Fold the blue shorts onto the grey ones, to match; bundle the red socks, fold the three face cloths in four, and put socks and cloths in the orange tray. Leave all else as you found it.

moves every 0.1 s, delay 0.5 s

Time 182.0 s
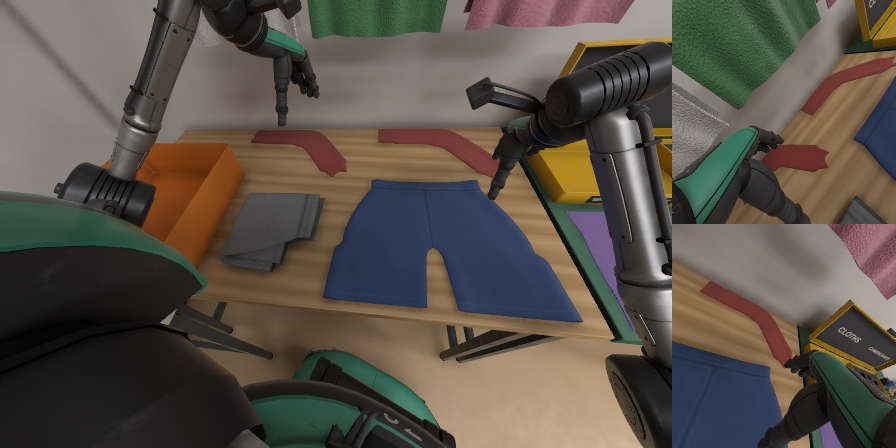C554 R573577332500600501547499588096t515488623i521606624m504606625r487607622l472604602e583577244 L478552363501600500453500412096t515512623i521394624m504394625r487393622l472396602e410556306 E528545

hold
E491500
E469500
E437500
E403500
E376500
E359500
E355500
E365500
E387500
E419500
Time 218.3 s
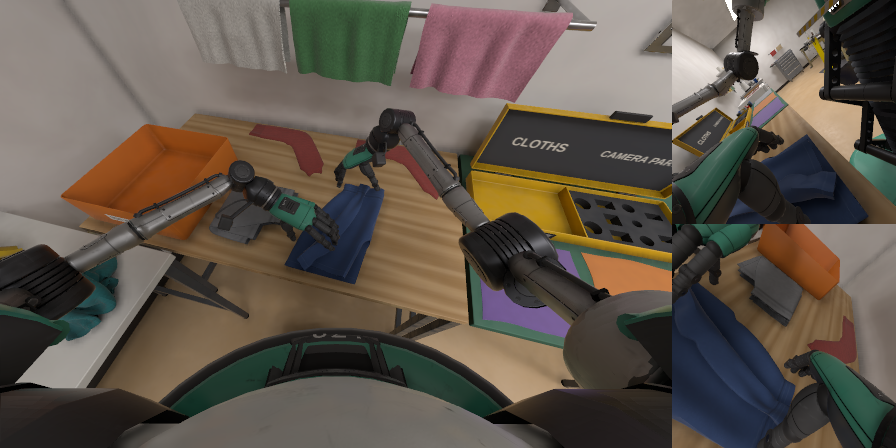C557 R517624365513599495407514534096t515488623i521605624m504606625r487607622l472604602e566578285 L487623317524597490411526537096t515512623i521395624m504394625r487393622l472396602e401571272 E500554

R496505494503502509500 L509504509506504511500
R496504495503502508500 L508504509506504511500
R496504495503502507500 L508504507505503510500
R497504496503502506500 L507504506505503508500
L504503504
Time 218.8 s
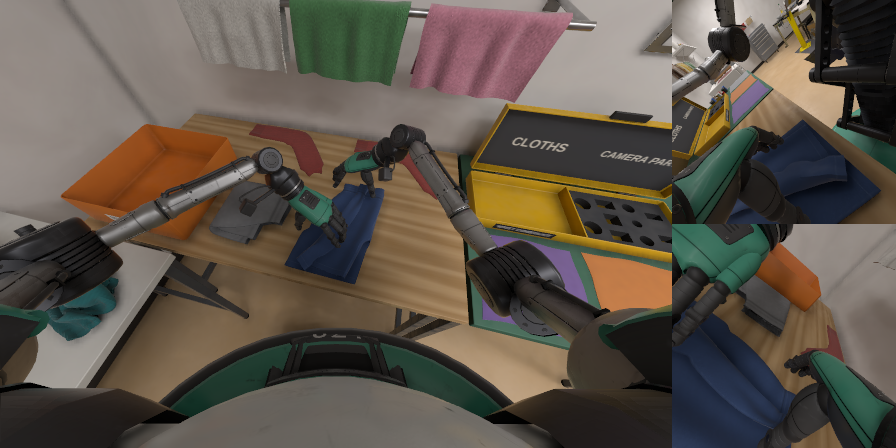C557 R515625362496600502408495539096t515488623i521605624m504606625r487607622l472604602e569585277 L491625323500600499411501545096t515512623i521395624m504394625r487393622l472396602e410569282 E500554

hold
R500500500 L500499500500500500500
hold
hold
L500500499
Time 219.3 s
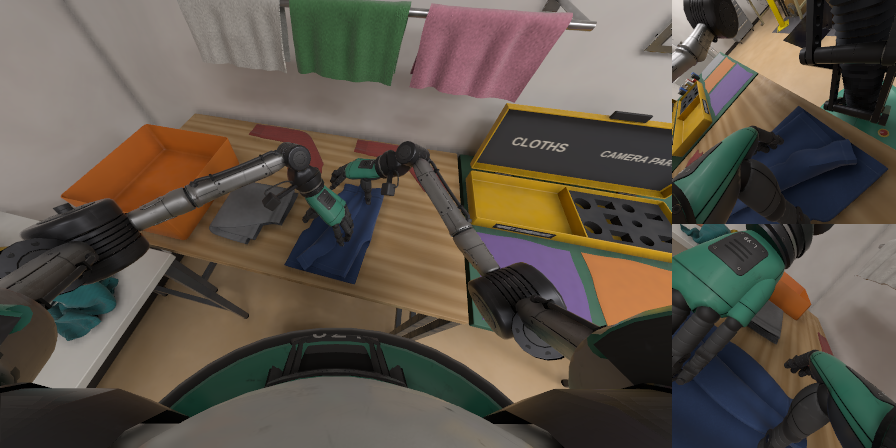C557 R512627360484599507411483541096t515488623i521605624m504606625r487607622l472604602e570589271 L494627327485599508415483549096t515512623i521395624m504394625r487393622l472396602e417568287 E500554

R500502499 L500502499
R500504499 L500505499
R499506500 L500506500
R499506500 L500506500
R499505500 L500505500
R499505500 L499505499
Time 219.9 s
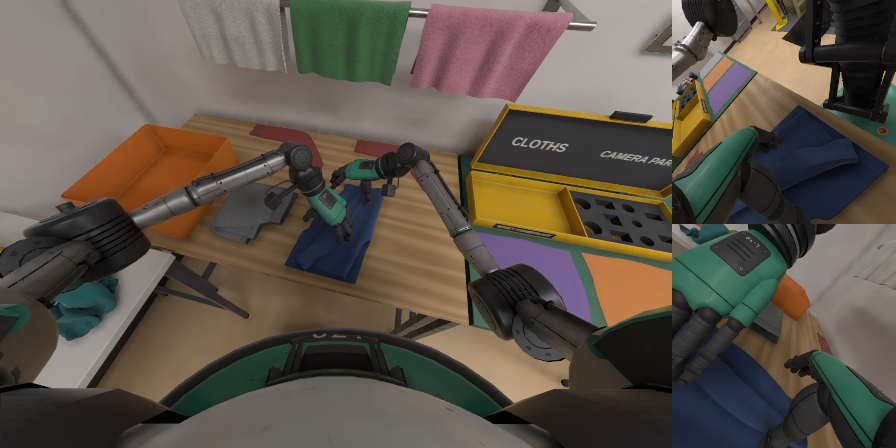C557 R513628360484599507410483541096t515488623i521605624m504606625r487607622l472604602e570589271 L494627327485599508415483549096t515512623i521395624m504394625r487393622l472396602e417568287 E500554

R499505500 L499505500
R499505500 L499506500
R499505500 L499506500
R498504500 L498505500
R497503500 L498503500
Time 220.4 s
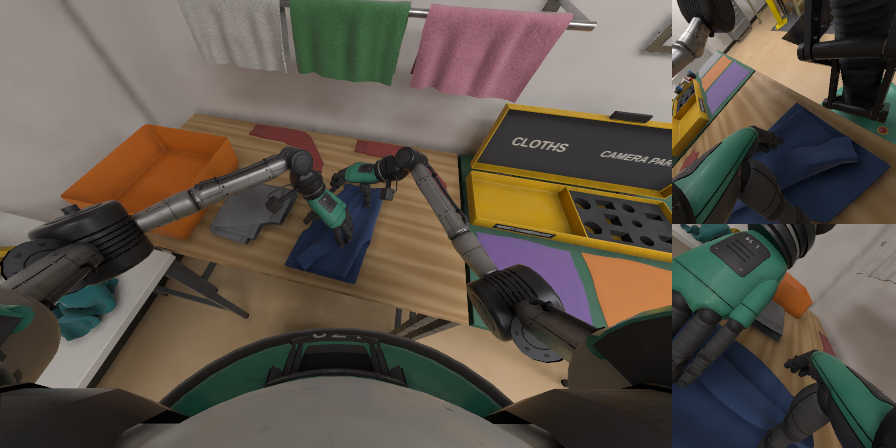C557 R512631360484599507410483541096t515488623i521605624m504606625r487607622l472604602e569589271 L494630327485599508415483549096t515512623i521395624m504394625r487393622l472396602e417569287 E500554

R496502501 L497501501
R496500502 L495500502
R495499502e501498503 L495499503
R495500502e502497503 L495500503
R495500502500501500500e501497503 L495500503
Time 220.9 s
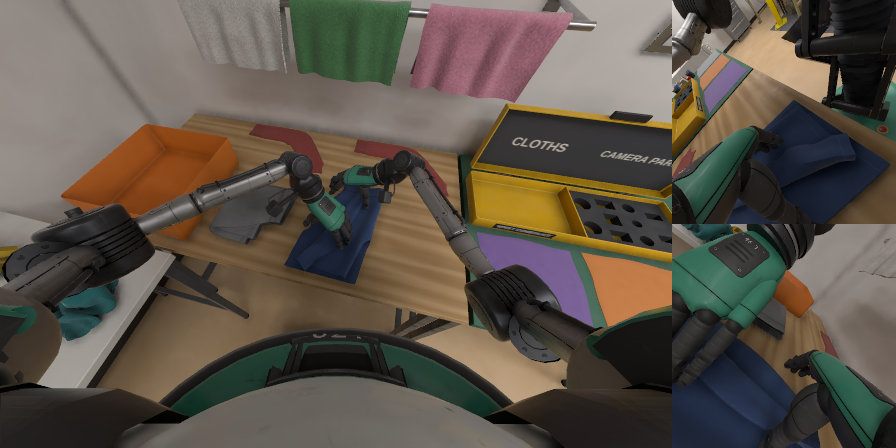C557 R511633360484599507410483541096t515488623i521605624m504606625r487607622l472604602e568590271 L494633327485599508415483549096t515512623i521395624m504394625r487393622l472396602e417570286 E500554

R495499503e500497504 L495499502
R495500502e501497504 L495499502500500501500
R495500502 L495500503
R495499502 L495500503
R495499502 L495500502
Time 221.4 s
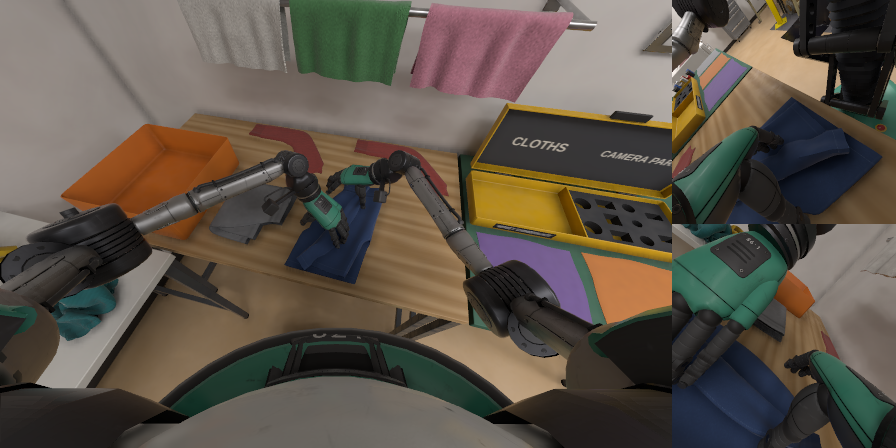C557 R509634361484599507411483542096t515488623i521605624m504606625r487607622l472604602e568589272 L491633328485599508415483549096t515512623i521395624m504394625r487393622l472396602e416569286 E500554

R497500501
L499500501
hold
L500499500
hold
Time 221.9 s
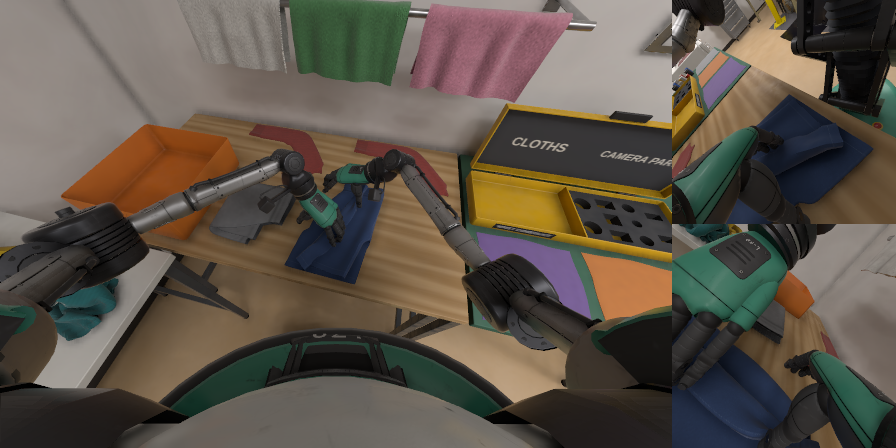C557 R506633363485599507411483542096t515488623i521605624m504606625r487607622l472604602e567587274 L488633330484598508415482549096t515512623i521395624m504394625r487393622l472396602e416569286 E500554

hold
hold
hold
hold
hold
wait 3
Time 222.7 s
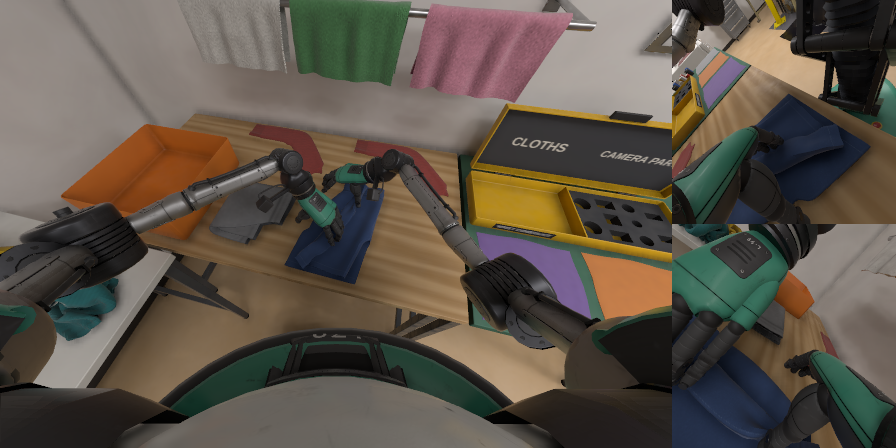C557 R506634363485599507411483542096t515488623i521605624m504606625r487607622l472604602e567587274 L488633330484598508415482549096t515512623i521395624m504394625r487393622l472396602e415569286 E500554

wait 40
R498499501 L498500501
R496499503e501496505 L495500503
R493498503501499501500e502494507 L493500504501500499500
R493498503e501495507 L492499504
R492497504 L491498504
R492497504 L491498505
R492496504 L491496505
R493496503 L491496504e496494502
R493495502 L493496504
R494496502 L494496503
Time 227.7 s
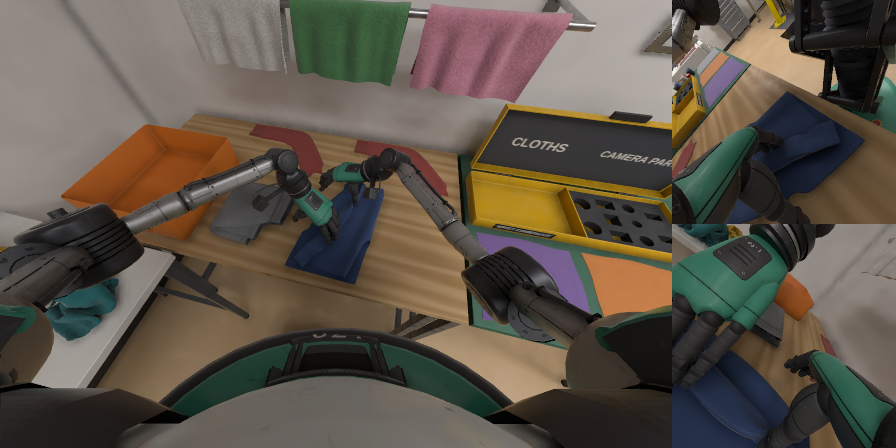C557 R503633364484598508411482541096t515488623i521605624m504606625r487607622l472604602e567585277 L485633332485598509415483549096t515512623i521395624m504394625r487393622l472396602e414568285 E500554

L497497502
hold
R500499500
hold
hold
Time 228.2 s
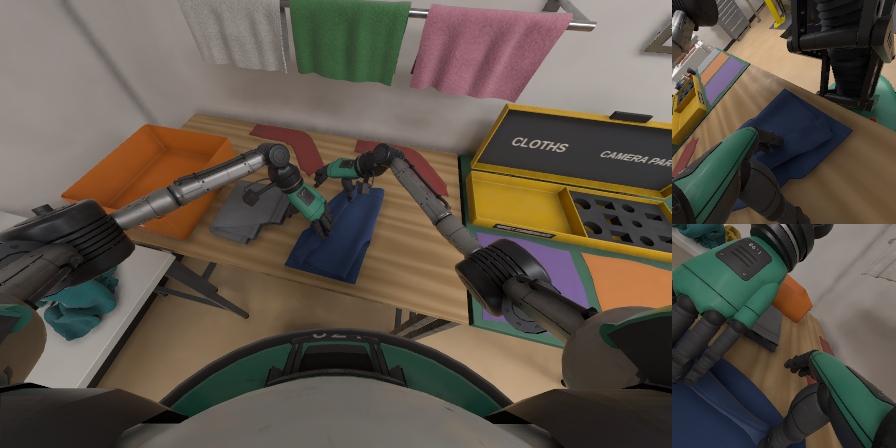C557 R499631366484598508411482541096t515488623i521605624m504606625r487607622l472604602e564584279 L481631334485598509415483549096t515512623i521395624m504394625r487393622l472396602e412566285 E500554

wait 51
R498500501 L497500501
R496499502 L494499502
R493499502 L492499503499499500500
R492499502500500499500 L491499504
R491500503 L489499505
R490500505 L488499505
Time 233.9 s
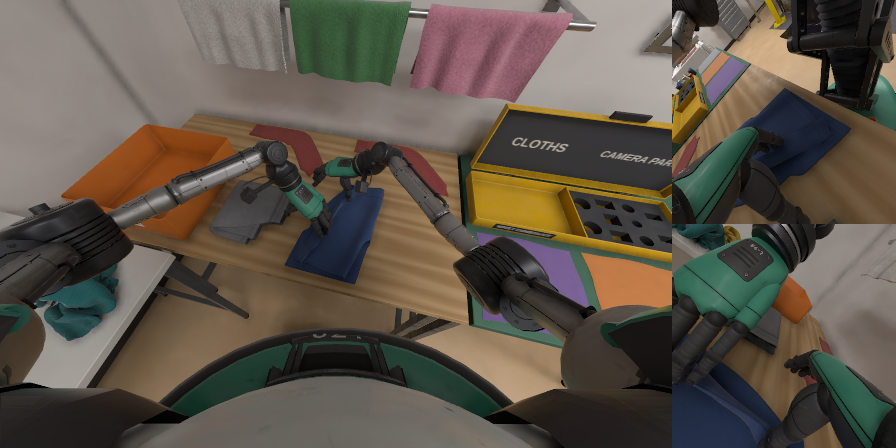C557 R499631366484598508411482541096t515488623i521605624m504606625r487607622l472604602e564584280 L480631334485598509415483549096t515512623i521395624m504394625r487393622l472396602e412566285 E500554

R488499505499501500500 L487499506
R487499506499501499500 L485499507
R485500507500501499500 L483500508499499500500
R483500508500501498500 L482500508499498499500
R484500508499502498500 L481500507499498498500
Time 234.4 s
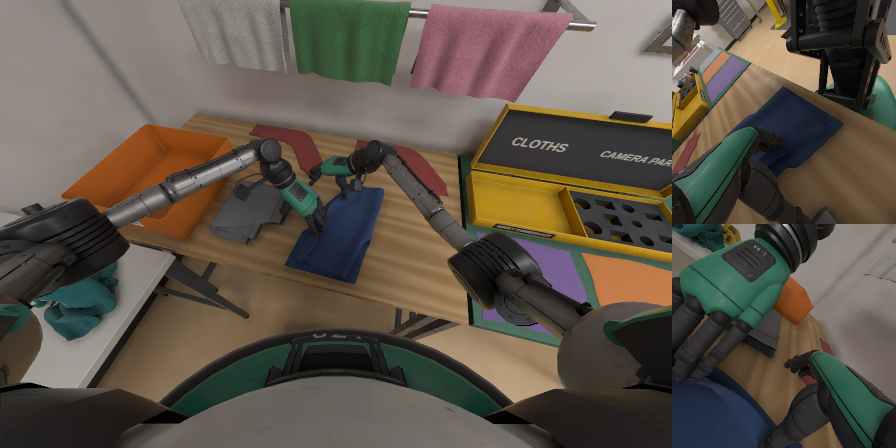C557 R495631368484598507410483541096t515488623i521605624m504606625r487607622l472604602e560582282 L475630337485599508414483549096t515512623i521395624m504394625r487393622l472396602e410565285 E500554

R487499508499503498500 L482499506499498498500
R492498508499504498500 L483497504499496498500
R496494508500504497500e496490508 L484495502499495498500
R498491508499505497500e500489509 L485492498499494497500
R499488510499506497500e501487510 L486488496499494497500
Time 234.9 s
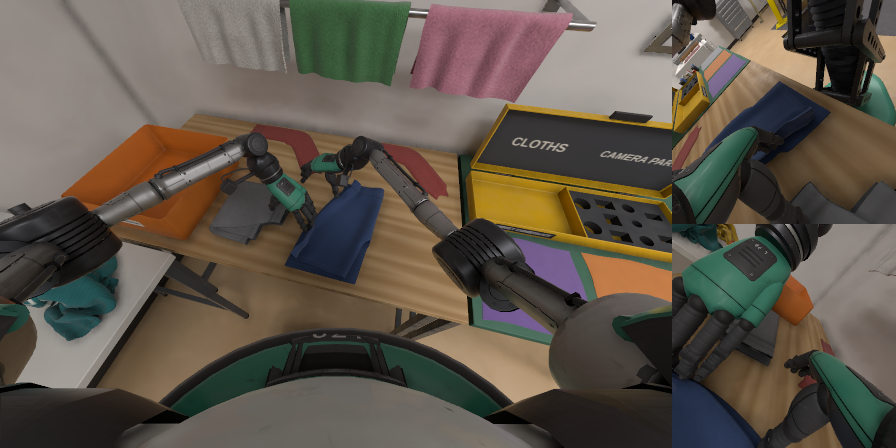C557 R487631372487599506411485543096t515488623i521605624m504606625r487607622l472604602e552577287 L467630340486599507413485547096t515512623i521395624m504394625r487393622l472396602e408564284 E500554

R500488510499507497500e501487509 L487487495499493497500
R501487510499507498500e499488508 L488487494499492497500
R501487509498507498500e498488507 L489487494499493497500
R501488507498506498500e498489506 L491488494499494498500
R501492505e499494504 L495493496499496499500
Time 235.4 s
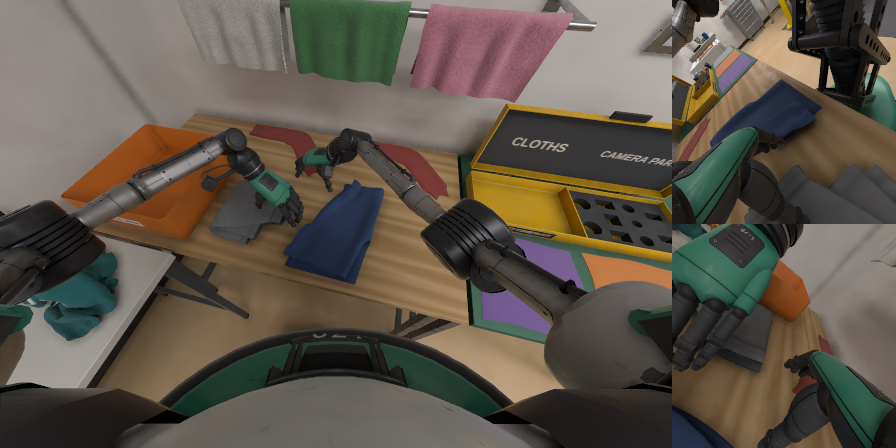C557 R484628376491600505414490550096t515488623i521605624m504606625r487607622l472604602e549571291 L458628341491599504409490540096t515512623i521395624m504394625r487393622l472396602e402563280 E500554

hold
hold
hold
hold
hold
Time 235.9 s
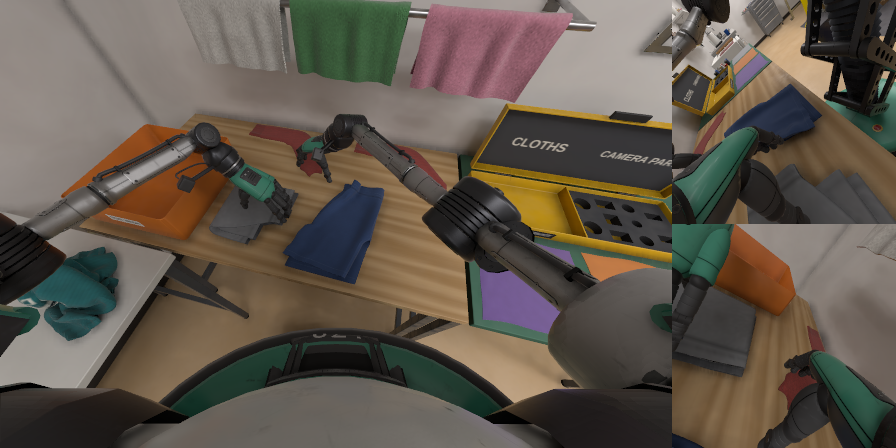C557 R485622381496600503420495560096t515488623i521605624m504606625r487607622l472604602e549565295 L453621338495600502404495529096t515512623i521395624m504394625r487393622l472396602e395560275 E500554

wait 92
R504498499500503499500t500509502i500496501m500496500r500496500l500497502 L497494500500497499500
R509496498499507499500t500514502i500491501m500491500r500490500l501493504 L493488499500495499500
R512496497499509499500t500516501i500488501m500488500r500489500l501491504 L490484498500493498500
R513496496499510498500t500511500m500488500r500489500l501491504 L490483497499492498500
R514496496499511498500t500509499i500491499m500488500r500489500l500492503 L488482497499491498500
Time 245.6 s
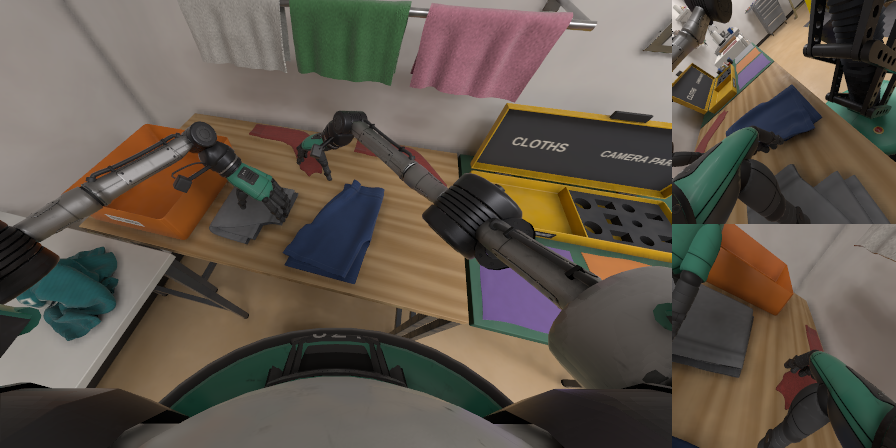C557 R484622381496600503420495560096t515488623i521605624m504606625r487607622l472604602e548565295 L453621338495600501404495528096t515512623i521395624m504394625r487393622l472396602e395560275 E500554

R515495497498512498500t500511500i500490500m500488500r500489500l500491502 L487480497500490498500
R516496497498513498500t500514500i500489500m500488500r500489500l500488501 L486479496500490498500e484485485
R517497496498514498500i500488500m500488500r500488500l500486501 L486478495500489497500
R518498496497515498500t500503500i500490500m500495500r500489500l500494500 L485477494500488497500
R518498497497515498500t500502500i500495500m500495500r500495500l500495500 L484477493500487497500
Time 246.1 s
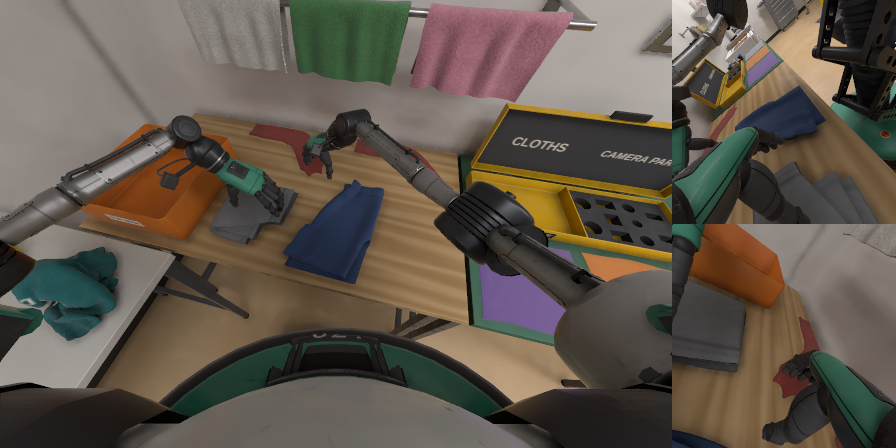C557 R490620380499600502429498571073t515505625i521592626m504593625r487594622l473594607e556569293 L449615337497600500402497518096t515512623i521395624m504394625r487393622l472396602e390557270 E500554

R518498497497516498500m500498500r500497500 L484478492500487497500
R518499497497516498500t501514498i500494499m500495499 L484478492500487497500
R518500497496516499500t500500499i500498500m500499500 L484478491500486497500
R518501497496517499500t500510498i500493499m500496499 L483478490500486497500
R517502497496517499500t499494501i500502500m499500500 L483479490501486497500
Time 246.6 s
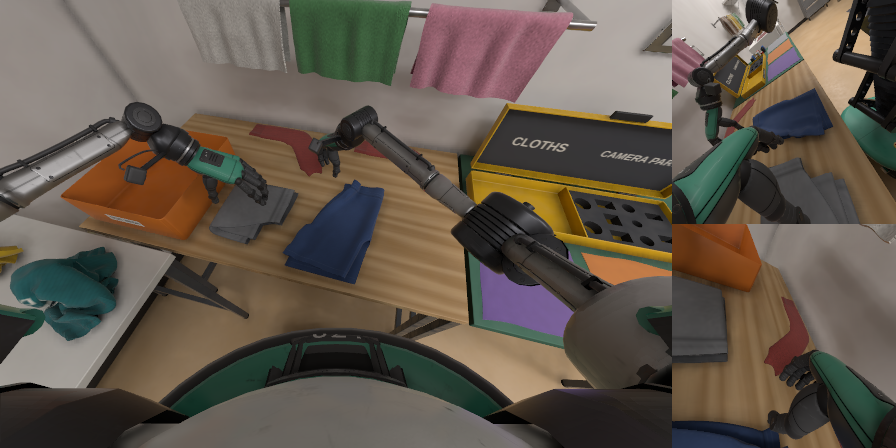C557 R499618378502600498450503586043t515518625i521576626m504577625r487576622l472578609e563572291 L441603335502600500400502497096t515512623i521395624m504394625r487393622l472396602e381549260 E500554

R517504497497516499500 L484480489501486497500
R516505498497515499500 L485481488501487497500
R516506498496515499500m500501500 L485482487501487497500
R514506498496515499500 L486483487501487497500
R514507498497514500500e501499501 L486485488502488497500
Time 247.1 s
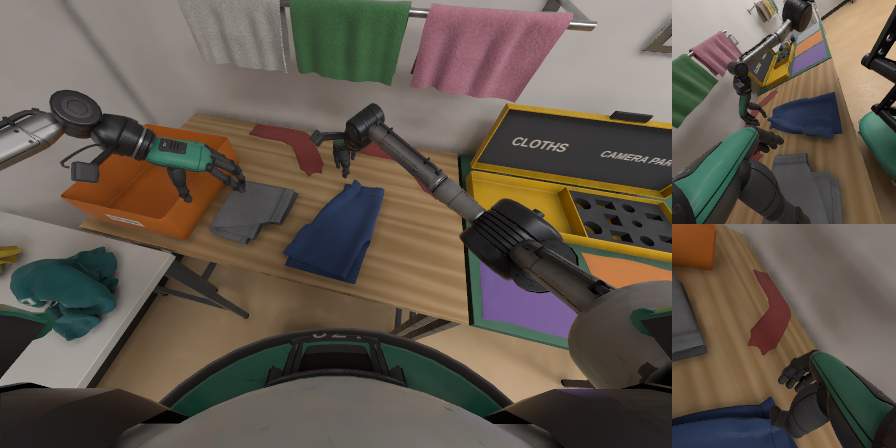C557 R508618376502600491478509597031t515525623i521570625m504573625r487575622l472576609e565573289 L432592330507600502404507472096t515512623i521395624m504394625r487393622l472396602e374538247 E500554

R512507499497512500500 L487487488502489498500
R512506499497511500500 L489488489501490498500
R510505499497510500500 L490489490501491498500
R509506499498509500500 L491491491501493498500
R504503500499506500500 L495494494500496499500
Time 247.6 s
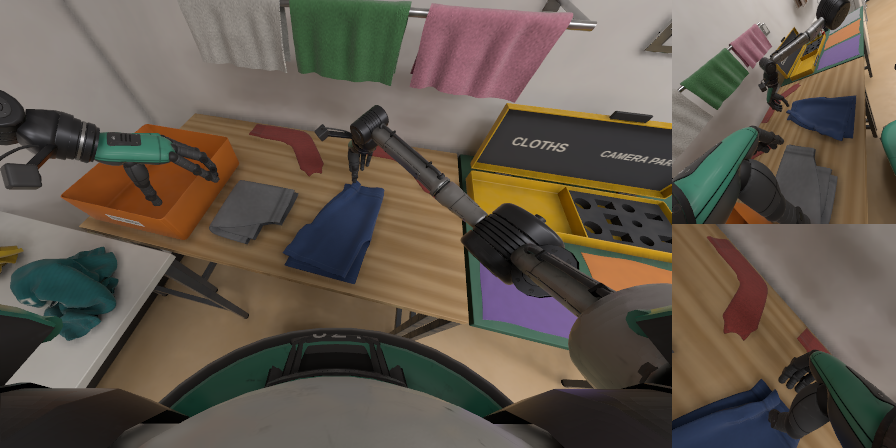C557 R516621374499599484506516599038t515520625i521573625m504574625r487575622l472576609e566574288 L425582324511599507414513450096t515512623i521395624m504394625r487393622l472396602e373521231 E500554

R501501500
L500500500500500500500
hold
hold
hold
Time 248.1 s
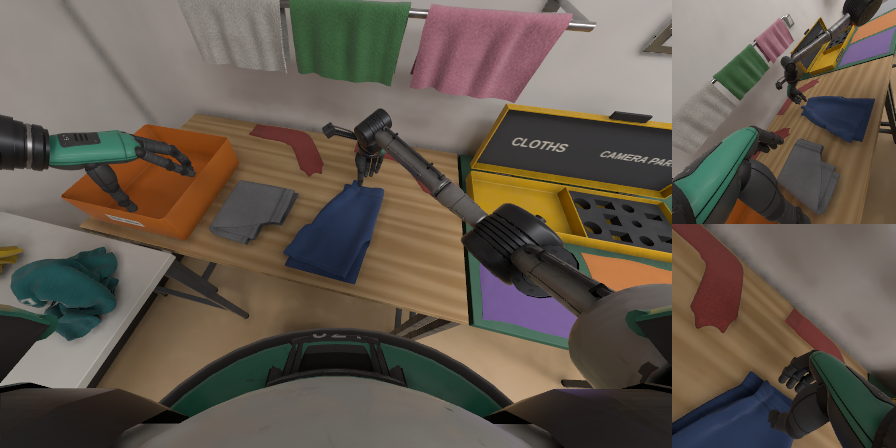C557 R522625374495598480524520595039t515520625i521573625m504574625r487575622l472576609e566574288 L419577319513598511424517437096t515512623i521395624m504394625r487393622l472396602e375512222 E500554

hold
hold
hold
hold
hold
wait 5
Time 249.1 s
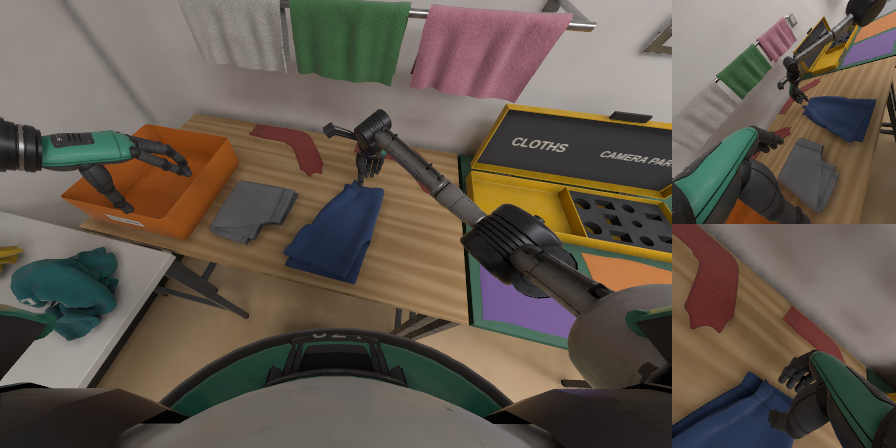C557 R522625374495598480525520595039t515520625i521573625m504574625r487575622l472576609e566574288 L419577319513598511424517437096t515512623i521395624m504394625r487393622l472396602e375512222 E500554

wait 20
R503503499501500500500
R506506499502500500500
R508509499503499499500
R507509499503499499500
R505511499
R504511500501500500500
R502511500
R501512500
R499511500
R498509500
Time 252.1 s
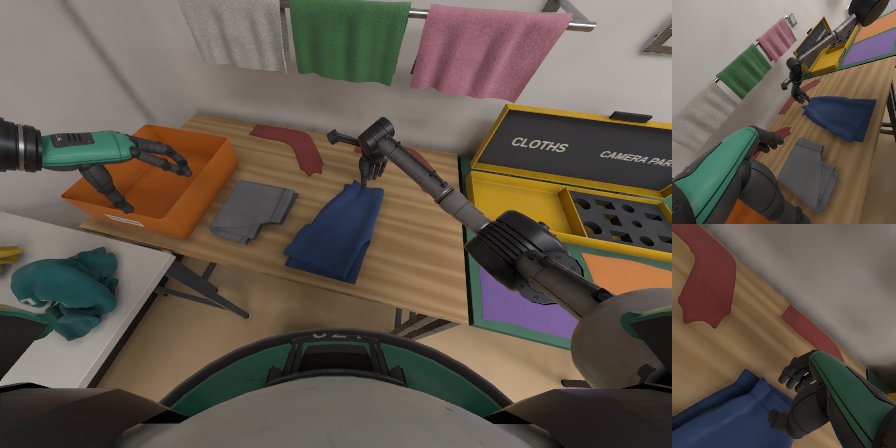C557 R525629374496599484525516596039t515520625i521573625m504574625r487575622l472576609e568577286 L419577319513598511424517437096t515512623i521395624m504394625r487393622l472396602e375512222 E500554

R494505501
R490503502
R488501503
R489500503
R490499503
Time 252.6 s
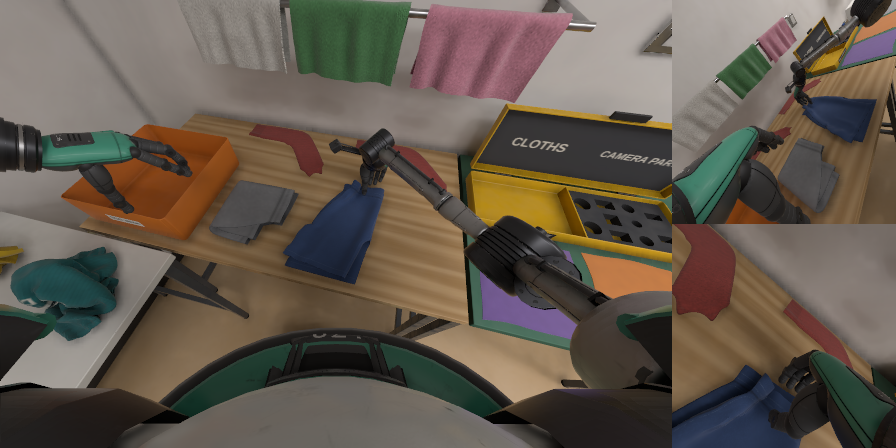C557 R525635374496599485525516596039t515520625i521573625m504574625r487575622l472576609e567578285 L419577319513598511424517437096t515512623i521395624m504394625r487393622l472396602e375512222 E500554

R491500502
R491500502
R493500502
R496499501
hold
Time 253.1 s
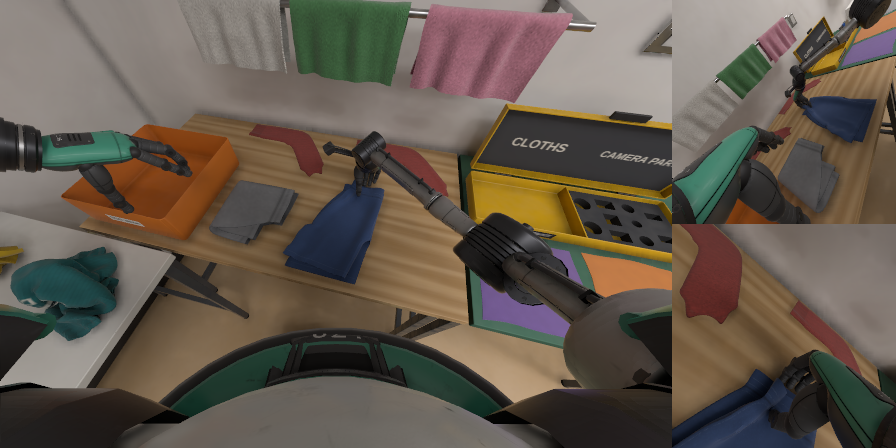C557 R520636375496599484525516596039t515520625i521573625m504574625r487575622l472576609e562577287 L419577319513598511424517437096t515512623i521395624m504394625r487393622l472396602e375512222 E500554

hold
hold
hold
R500501500
R500502500
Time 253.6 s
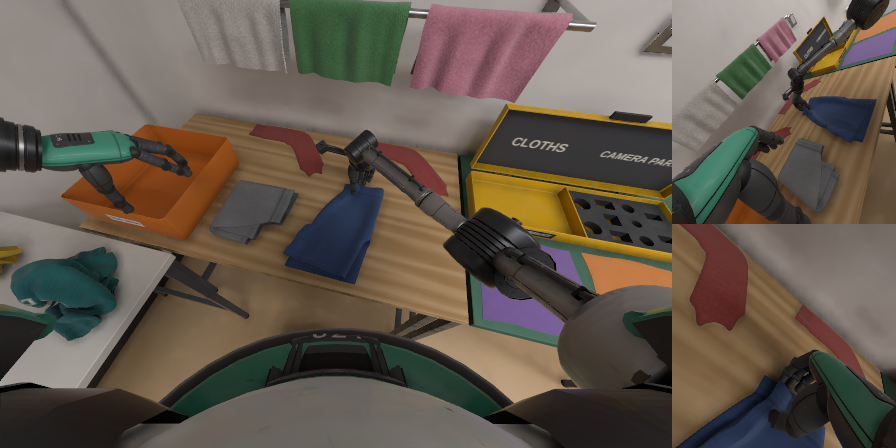C557 R517636376496599485525516596039t515520625i521573625m504574625r487575622l472576609e559576288 L419577319513598511424517437096t515512623i521395624m504394625r487393622l472396602e375512222 E500554

R500503500
R500504500501501500500
R500505500
R500500500500500500500
R500499499i500502501
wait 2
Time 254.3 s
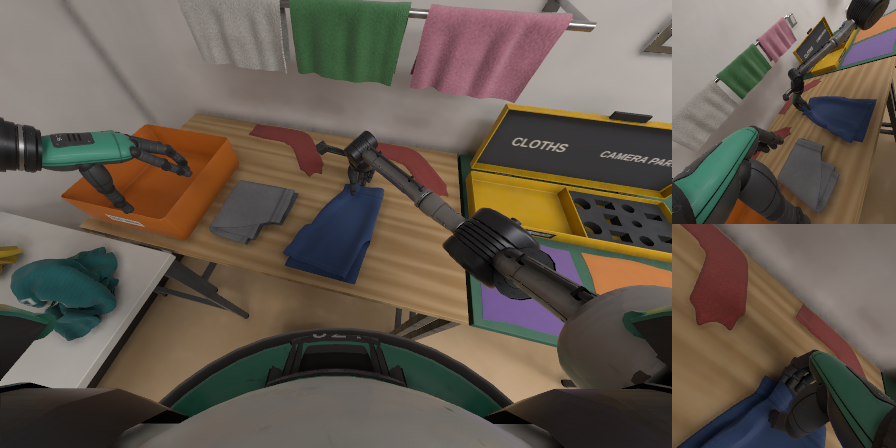C557 R517637376496599485525516596038t515520625i521573625m504574625r487575622l472576609e559576288 L419577319513598511424517437096t515512623i521395624m504394625r487393622l472396602e375512222 E500554

hold
hold
hold
hold
R500501500
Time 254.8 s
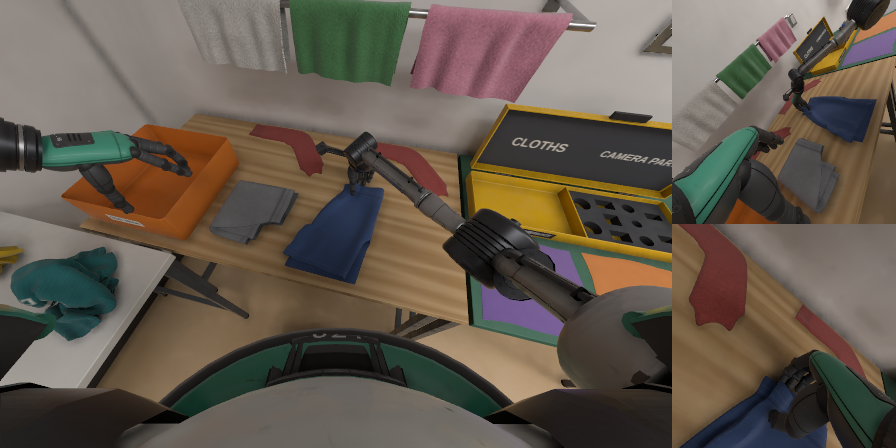C557 R517637376496599485525515596039t515520625i521573626m504574625r487575622l472576609e559576288 L419577319513598511424517437096t515512623i521395624m504394625r487393622l472396602e375512222 E500554

R500502499
R500503499
Ri501501500
hold
R500503499
hold
R500504499
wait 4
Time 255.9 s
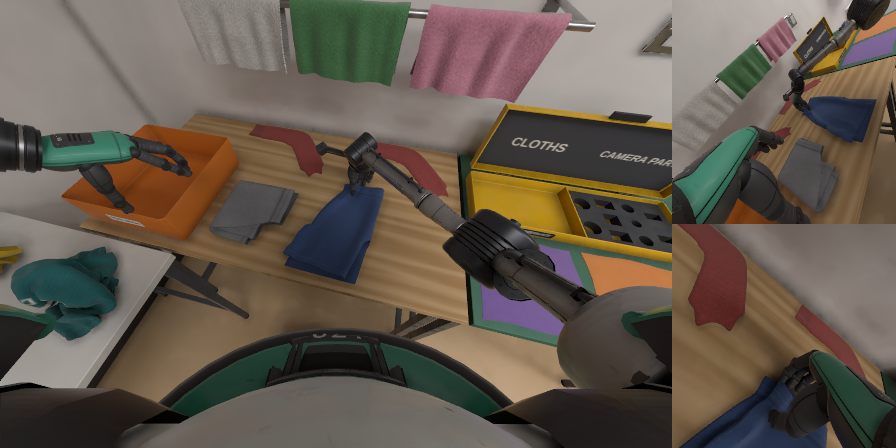C557 R517637377496599486525514596038t515520625i521573625m504574625r487575622l472576609e559576288 L419577319513598511424517437096t515512623i521395624m504394625r487393622l472396602e375512222 E500554

Ri500502501
hold
Ri500503501
hold
Ri500503500
hold
hold
Ri500504501
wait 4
R500504499500500499500
R500504498502500499500
R500503498503500499500i501504501
R500503498503500499500
R500503499502500499500
R500503500501500499500i501504500
R500503500
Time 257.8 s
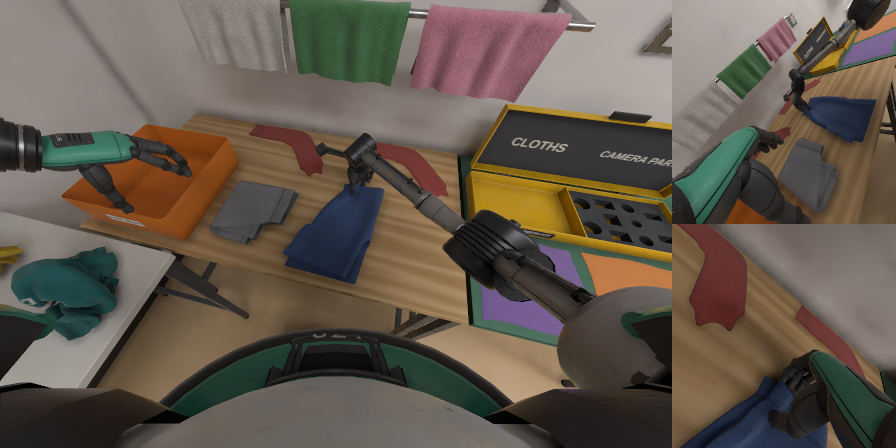C557 R517637376496599488525512596039t515520625i521573625m504574625r487575622l472576609e559577287 L419577319513598511424517437096t515512623i521395624m504394625r487393622l472396602e375512222 E500554

hold
R500503500
hold
Ri500504501
hold
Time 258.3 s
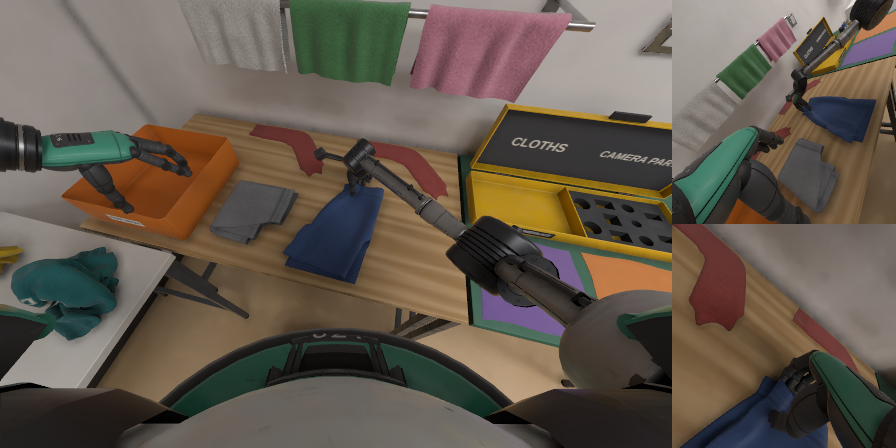C557 R517637376498600492525508596039t515520625i521574625m504574625r487575622l472576609e561578286 L419577319513598511424517437096t515512623i521395624m504394625r487393622l472396602e375512222 E500554

Rt501501500
hold
Rt500506499i500496500m500496500r500494500l500495500
Rt500506500i500495500
Rr500494500l500495500
R500504499t500504500i500494500m500496500r500494500l500495500
Rt500505500i500494500m500496501r500494500l500495500
Rt500506500i500494500m500496501r500494500l500495500
Ri500493500m500495500r500494500l500495500
Rt500507499i500493499m500494499r500494500l500495500
Rt500508499i500493499m500494499r500494499l500495500
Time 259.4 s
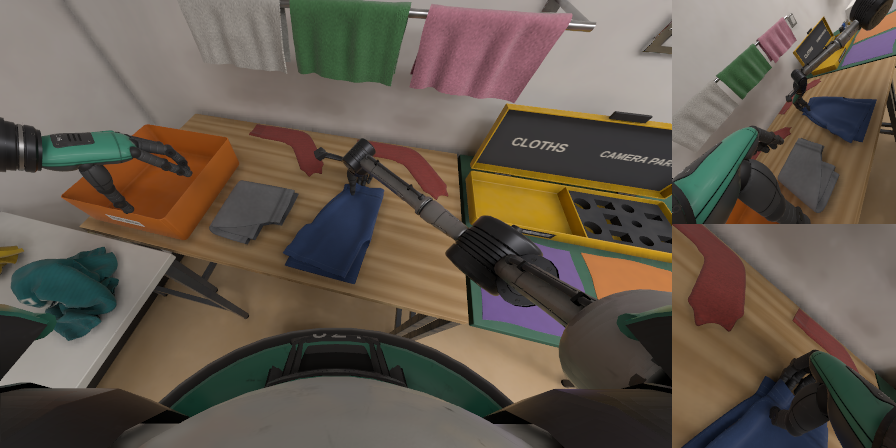C557 R517637376498600493525508596031t515524625i521570626m504569625r487568622l472570609e560578286 L419577319513598511424517437096t515512623i521395624m504394625r487393622l472396602e375512222 E500554

Rt500504499i500493500m500494500r500493499l500495500
Ri500495500m500495500r500494499l500495500
R501503500i500495500m500495500r500495500l500495500
Ri500493500m500494500r500495500l500495500
Ri500494500m500495500r500495500l501495500
